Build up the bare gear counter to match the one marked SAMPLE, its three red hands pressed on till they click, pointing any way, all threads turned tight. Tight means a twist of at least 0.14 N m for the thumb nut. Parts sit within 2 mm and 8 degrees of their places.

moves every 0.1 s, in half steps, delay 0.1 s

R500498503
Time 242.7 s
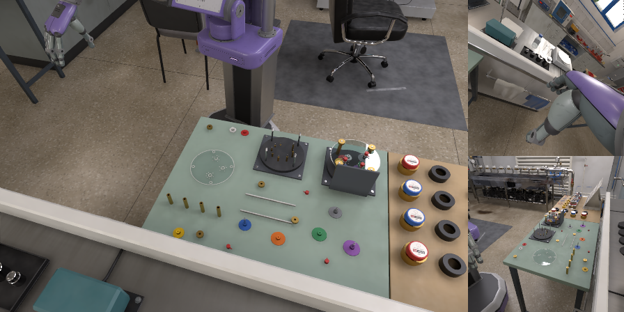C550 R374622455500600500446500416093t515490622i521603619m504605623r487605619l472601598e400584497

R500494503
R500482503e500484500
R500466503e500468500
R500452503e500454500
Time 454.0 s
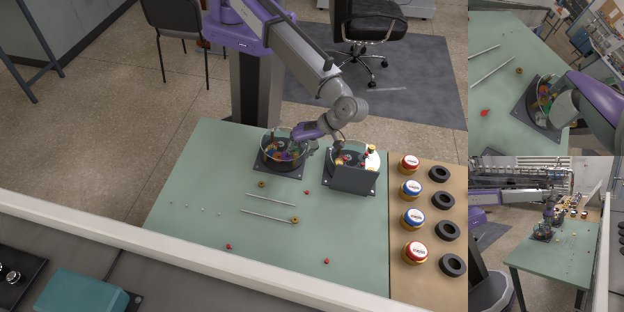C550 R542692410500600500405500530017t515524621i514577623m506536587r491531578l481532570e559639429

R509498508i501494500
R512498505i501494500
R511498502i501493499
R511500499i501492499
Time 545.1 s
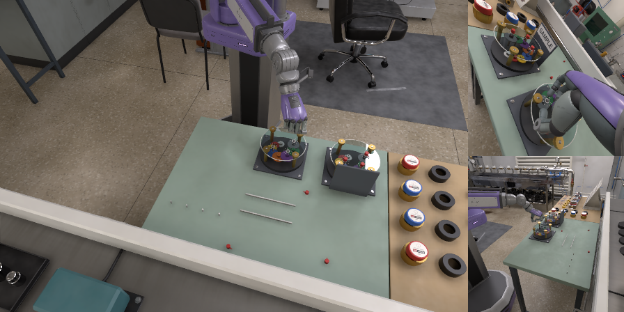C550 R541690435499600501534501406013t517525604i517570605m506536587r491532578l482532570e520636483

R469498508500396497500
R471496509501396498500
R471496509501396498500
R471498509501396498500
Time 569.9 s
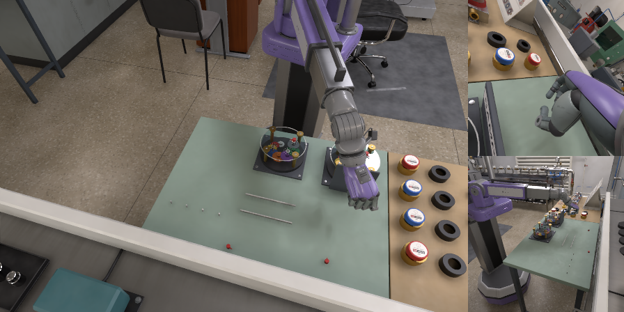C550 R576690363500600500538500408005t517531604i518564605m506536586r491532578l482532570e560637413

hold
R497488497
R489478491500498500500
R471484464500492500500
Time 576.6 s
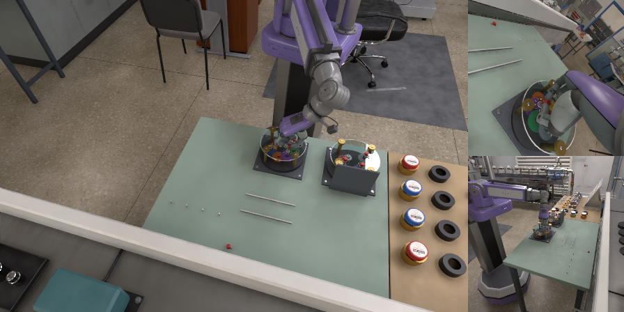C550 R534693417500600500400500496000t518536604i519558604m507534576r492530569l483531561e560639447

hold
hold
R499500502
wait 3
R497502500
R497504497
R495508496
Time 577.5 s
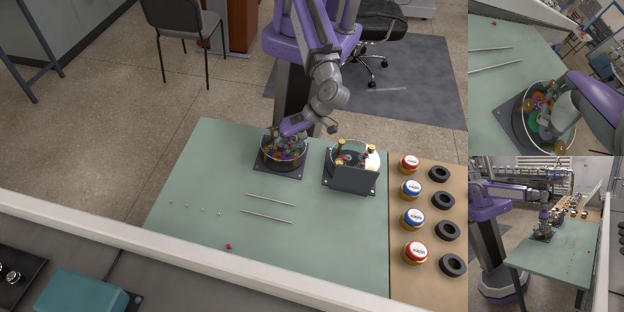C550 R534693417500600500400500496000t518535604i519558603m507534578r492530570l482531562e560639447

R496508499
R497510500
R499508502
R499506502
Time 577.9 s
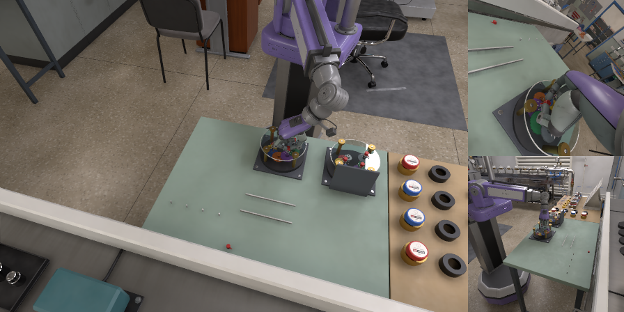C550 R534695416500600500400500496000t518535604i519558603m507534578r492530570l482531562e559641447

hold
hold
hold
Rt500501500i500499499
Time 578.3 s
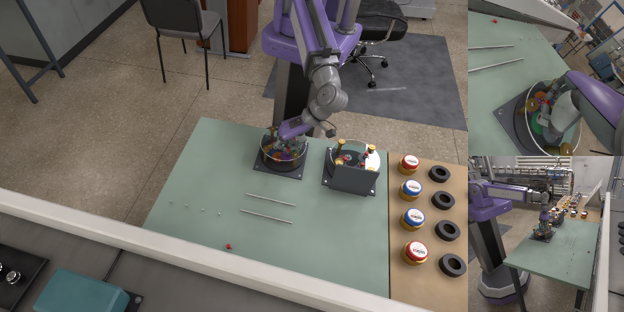C550 R534696416500600500400500496000t518535604i519558603m507534578r492530570l482531562e559642446

Rt500501500i500499500r500500499l500500501
Rt500499500i500501500r500500501l500500501
Rr499500500l501500500
Rt500498501i500501500r500500499l501500500
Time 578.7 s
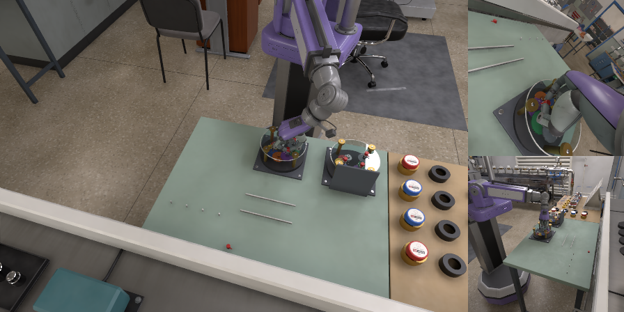C550 R534696416500600500400500496000t518535604i519559604m507534578r492530570l482531563e559641446

Rt500498500i500501500r500500499
Rt500496500i499503501
hold
Rt500499500i499503501m500501503r500501503l500500502
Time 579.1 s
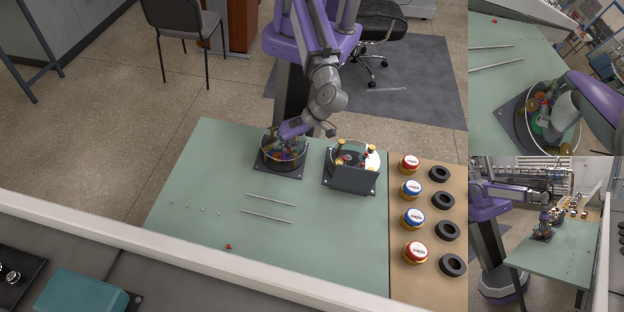C550 R534696416500600500400500496000t518533604i519560604m507534578r492530571l482531562e559641446

Ri500502500l500501504
R500498503m500501503r500501503l500501505
R502494504m500501503r500501503l500502504
R500490506m500501503r500501503l500501502
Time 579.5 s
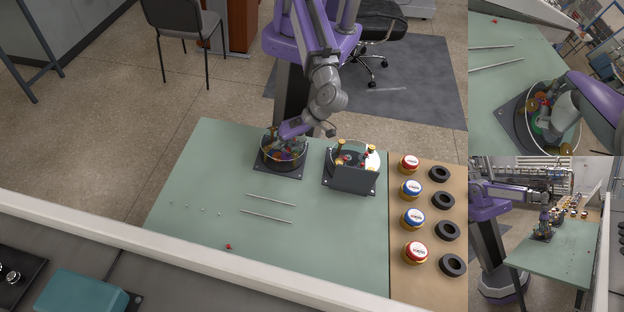C550 R534696417500600500400500496003t518531604i518563605m507535581r492531574l482531566e559641447

R499486504m500501503l500501502
R500488503m500501503r500500502l500501502
Rl500500503
Rm500501502l500500502
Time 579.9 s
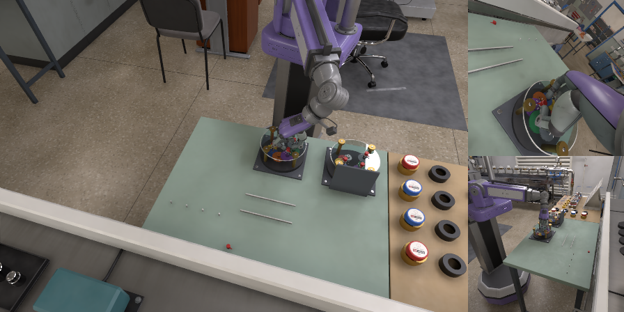C550 R534694417500600500400500496003t518531604i518563605m507536584r492531577l482532568e559640447

R499498502m500500502
hold
Rt500502500i500499500
Rt500505500i501496499
hold
Ri500495499
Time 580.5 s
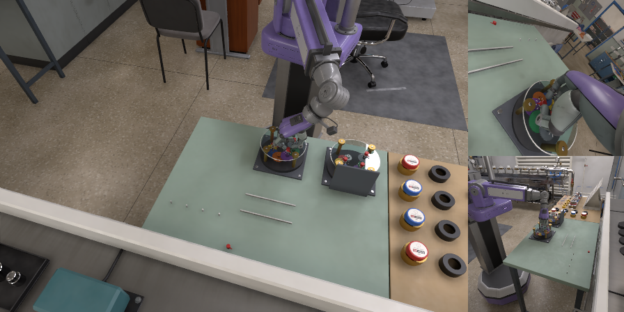C550 R534694417500600500400500496000t518534604i519561604m507536587r492531578l482532570e560640447

Rt500502500i500496500
Ri500496500
Rt500502500i501496499
Rt500503500i501496499
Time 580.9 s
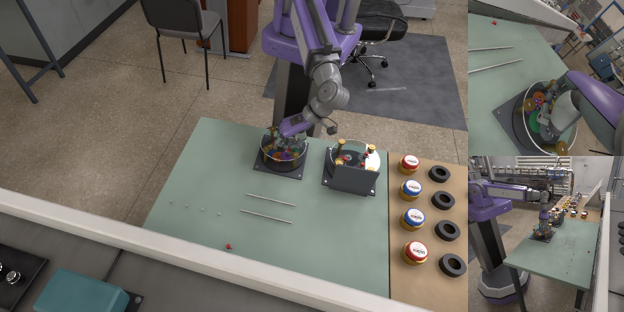C550 R534694417500600500400500496000t518537604i519556604m507536587r492531578l482532570e560640447

Rt500504500
R499502502i500498499
R499506502t500499499
R499510502t500500498i500497498m500500498r500500498l501500499
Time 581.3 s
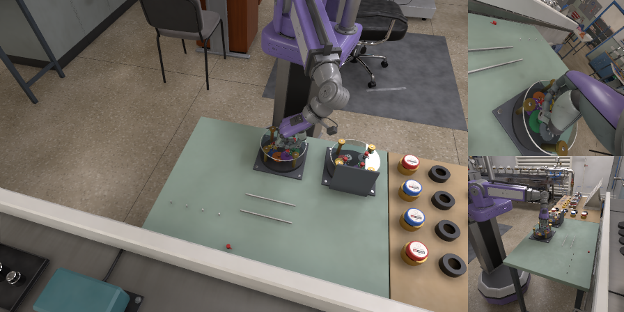C550 R534694417500600500400500496000t518540605i520553603m507536587r492531578l482532570e560640447

R499512502t500503497i501496498m500498496r500499496l501499496
R499514502m500498496l502499496
R499516502m500498496r500499496l501499496
R499516502m500498496r500499496l501499496
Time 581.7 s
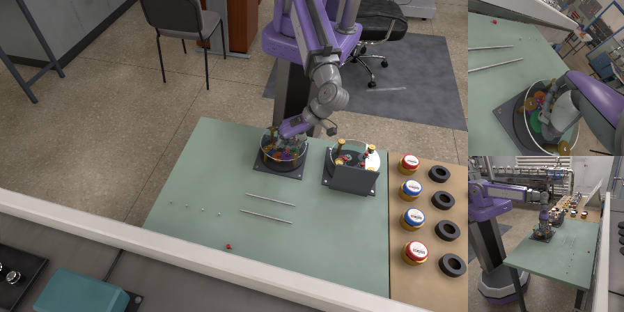C550 R534695417500600499400500496000t518540602i521550600m507534583r492530575l483531566e560641447

R497514500m500498496r500499496
R497514500m500499496r500499496l501500497
Rr500499496
Rm500500497r500500496l501500498
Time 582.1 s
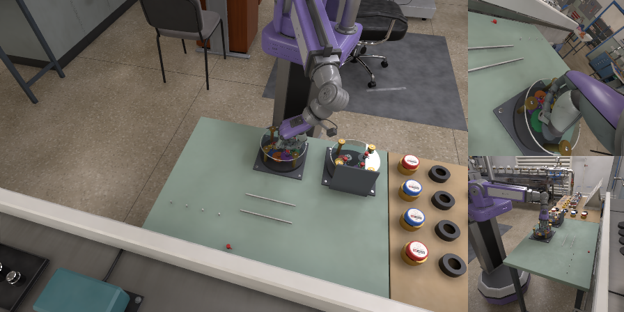C550 R534696417500600499400500496000t518540602i521550599m507532578r492529571l483531562e560641447

hold
R496514502
Rm500501498r500500497
hold
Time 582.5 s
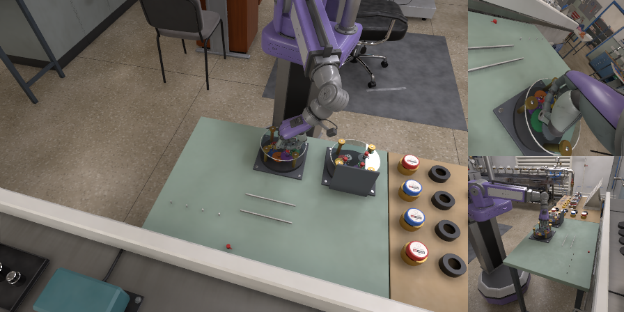C550 R534696417500600499400500496000t518540602i521549598m507532576r492529568l483530560e560642447

hold
hold
hold
R497504500
R497496500t500501500i499501503m500500502r499500500l500500502
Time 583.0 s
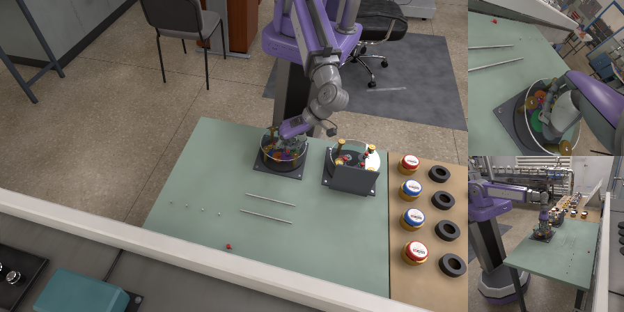C550 R534696417500600499400500496000t518540602i521549598m507533574r492529567l483530560e560642447

R497488500t500497503i499507505m500501507r499500503l500501505
R496480499t500493501i498513505m500503509r499500506l500500507
R489472491501498498500t500493501i498513504m500501505r499502508l499502509
R480468474500494500500t500494501m499502507r500502506
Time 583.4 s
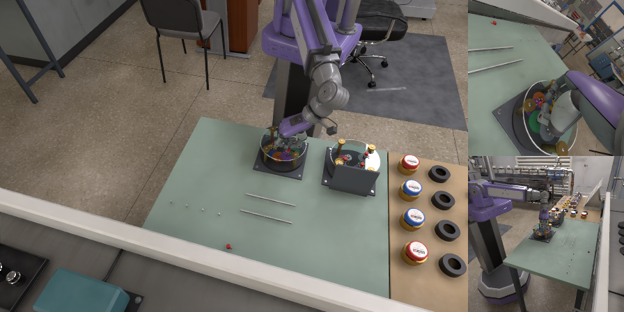C550 R534693417500600500400500495000t517535604i519559604m507535582r491529573l483530564e559640447

R459478443500490500500t500497500r500501503
R439488415500486500500m500501503r500501501l500501502
R424496393500482500500m500501501
R419498386499480502500
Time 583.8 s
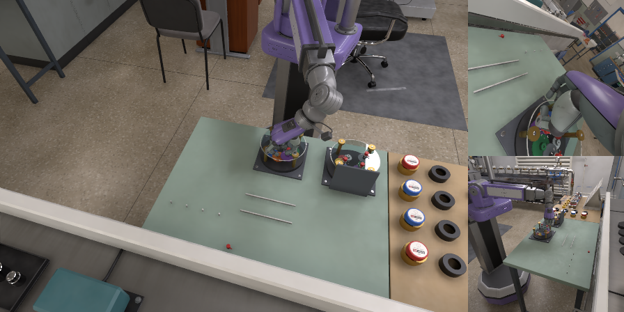C550 R525689404501600501401501488004t517531604i518564605m506536586r491531578l482532570e553636438

R419500383499480502500l501500501
R419500383499480502500
R417500382497480500500
R416506384497478500500
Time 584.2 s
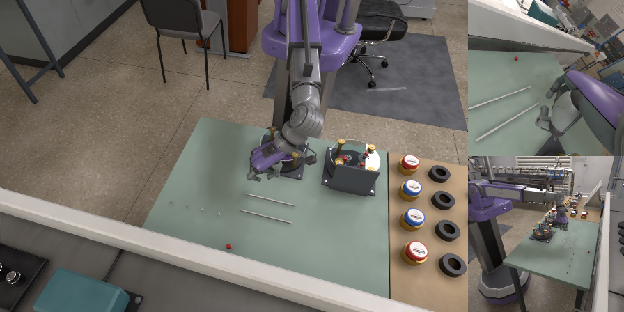C550 R509689380500600502403501475004t517531604i518565605m506537587r491532578l482532570e540636418

R416528384497478500500
R419556383497480500500
R422578389496482502500
R428586400496482502500
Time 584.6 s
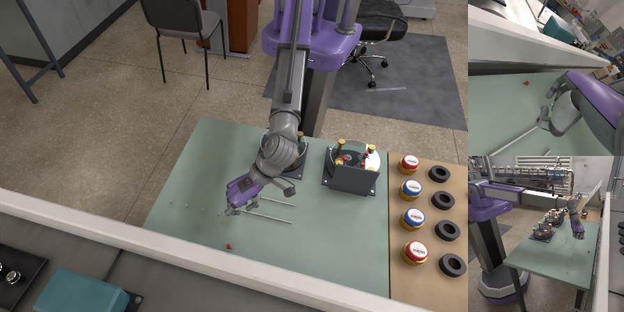C550 R493697357501600501408501461004t517531604i518565605m506537587r491532578l482532570e524641398

R447570427497486500500
R466546454497492500500
R486520482
R495506496
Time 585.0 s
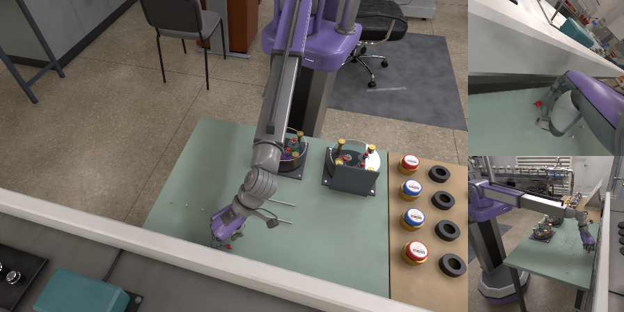C550 R483710343501600501411501454004t517531604i518565605m506537587r491532578l482532570e512654383

hold
hold
R502504501
R502512501
R500518500
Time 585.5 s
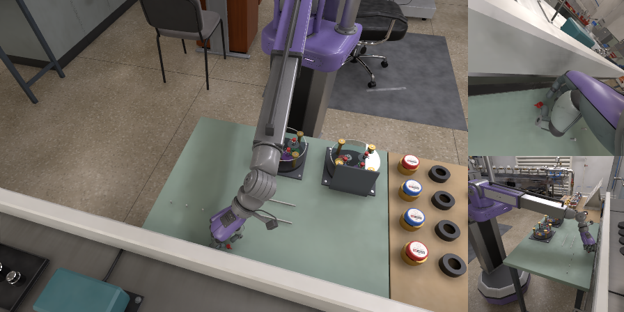C550 R483710343500600500411500454004t517531604i518565605m506537587r491532578l482532570e512655383

R500520500
R500518503
R500514503
R500506503
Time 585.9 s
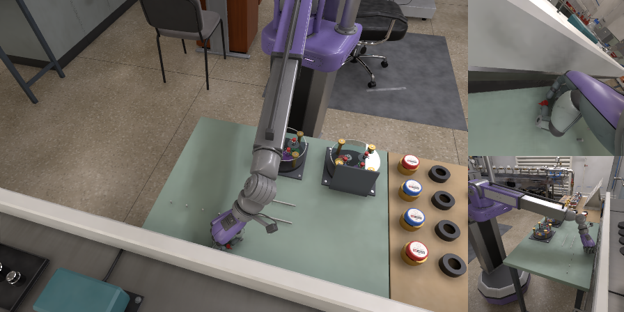C550 R483715342500600500411500454004t517531604i518565605m506537587r491532578l482532570e512659383

hold
hold
Rt500503500i500497500
Rt500505500i500496500
Ri500496500
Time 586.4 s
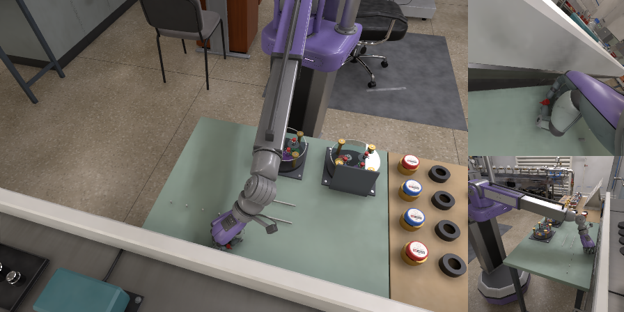C550 R483715342500600500411500454003t517532604i518563604m506537587r491532578l482532570e512660383

Ri500496500
Rt500502500i501496499
Rt500498499i500499499
Rt500500498i500498499m500499497r500499497l501500498
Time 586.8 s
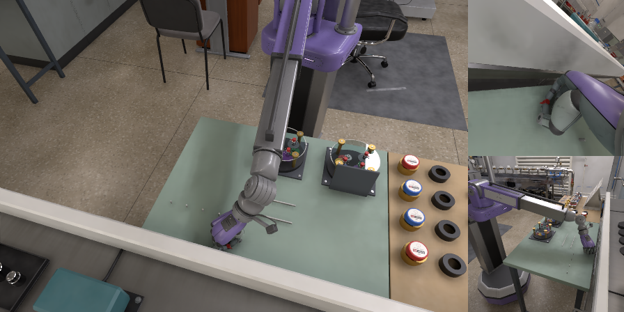C550 R483715342500600500411500454000t517536604i519560604m506537587r491532578l482532570e512660383

Rt501501498m500498496r500499496l501499496
Rt501503499i501497499m500498496r500499496
Rm500498496r500499496l501499496
R499494502m500498496r500499496l501499496
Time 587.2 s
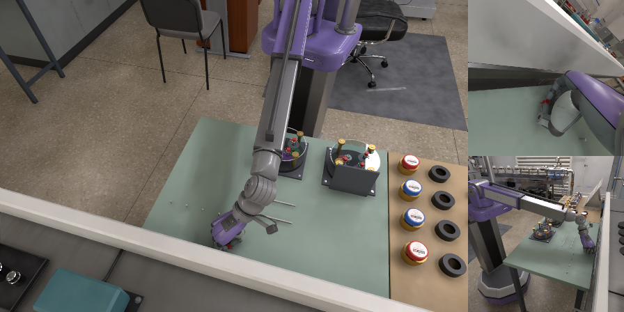C550 R484716342500600500411500454000t518535603i519559603m506535583r491531575l482531566e512660383

R499492502t500503499i500497499m500499496r500499496l501500497
R500482503m500499496r500499496l501500498
R500468503m500499496r500499496l501500499
R502444510500502500500
